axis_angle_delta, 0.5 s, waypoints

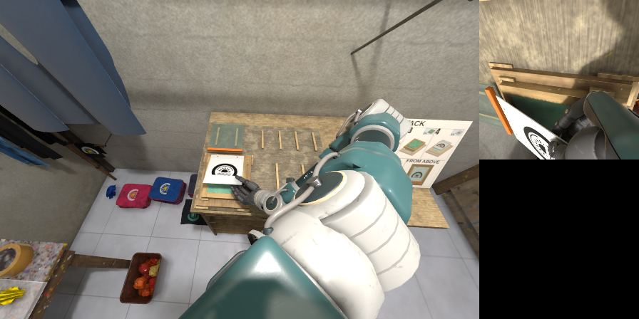R 343 -251 107, 100 7 -3, -3 -4 -100, 0, tips 15 40 123, 20 55 124, 4 50 125, -13 58 121, -27 51 110. Base. Head -41 57. Camera 104 -51 735, 41 -35 -84, -66 -75 0

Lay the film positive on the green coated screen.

position: 0.0 0.0 -0.7; rotation: 0.72 -0.54 0.44 1.1; thumb: -0.4 1.6 -0.7; index: 0.0 -0.7 -0.3; middle: 0.1 -0.6 -0.3; ring: 0.0 0.0 0.0; little: 0.0 0.1 0.0
base: 0.0 0.0 0.0
